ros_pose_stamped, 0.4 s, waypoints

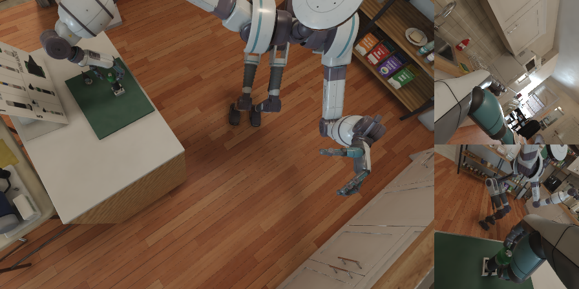R 340 -851 141, 2 -1 -100, -21 98 -1, 46, tips 22 25 153, 30 91 155, 6 91 155. L 791 32 360, 29 -95 -5, -95 -29 -11, 119, tips 21 13 152, 30 -130 154, 6 -130 154. Base. Camera 971 -439 1070, -33 9 -94, -3 99 11
right_pose: {position: {x: 0.3403, y: -0.8514, z: 0.1409}, orientation: {x: -0.105, y: 0.994, z: -0.004, w: 0.008}}
right_gripper: {position: 0.0459}
right_thumb: {thumb_x: 0.0218, thumb_y: 0.0249, thumb_z: 0.1535}
right_index: {index_x: 0.0303, index_y: 0.0910, index_z: 0.1550}
right_middle: {middle_x: 0.0058, middle_y: 0.0913, middle_z: 0.1550}
left_pose: {position: {x: 0.7912, y: 0.0323, z: 0.3596}, orientation: {x: 0.559, y: -0.461, z: 0.575, w: 0.379}}
left_gripper: {position: 0.1190}
left_thumb: {thumb_x: 0.0213, thumb_y: 0.0135, thumb_z: 0.1519}
left_index: {index_x: 0.0299, index_y: -0.1296, index_z: 0.1536}
left_middle: {middle_x: 0.0058, middle_y: -0.1301, middle_z: 0.1545}
base: {forward: 0.0000, left: 0.0000, turn_left: 0.000}

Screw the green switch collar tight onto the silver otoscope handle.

right_pose: {position: {x: 0.3421, y: -0.8511, z: 0.1407}, orientation: {x: -0.522, y: 0.853, z: -0.002, w: -0.002}}
right_gripper: {position: 0.0464}
right_thumb: {thumb_x: 0.0218, thumb_y: 0.0250, thumb_z: 0.1535}
right_index: {index_x: 0.0304, index_y: 0.0918, index_z: 0.1550}
left_pose: {position: {x: 0.7907, y: 0.0328, z: 0.3599}, orientation: {x: 0.558, y: -0.461, z: 0.576, w: 0.380}}
base: {forward: 0.0000, left: -0.0002, turn_left: 0.000}
